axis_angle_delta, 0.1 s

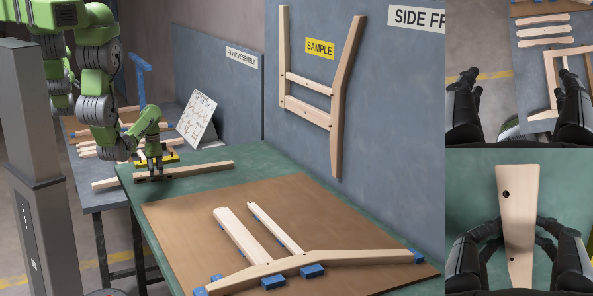R 356 -16 842, 0 0 -100, 45 89 0, 45, tips 19 -30 146, 18 31 146, -18 31 146, -18 -30 146. L 329 689 1063, 22 43 -88, 89 -46 0, 126, tips 18 74 147, 18 -74 147, -18 -74 147, -18 74 147. Base. Camera -618 -1588 1646, 61 71 -36, 75 -66 -3

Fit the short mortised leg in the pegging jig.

right position: 0.0 0.0 1.3; rotation: -0.10 0.28 0.95 0.1; gripper: 3.0; thumb: 0.0 3.8 -1.7; index: 0.0 -5.2 -2.9; middle: 0.0 -5.2 -2.9; ring: 0.0 5.1 -2.9
left position: 0.0 0.0 0.0
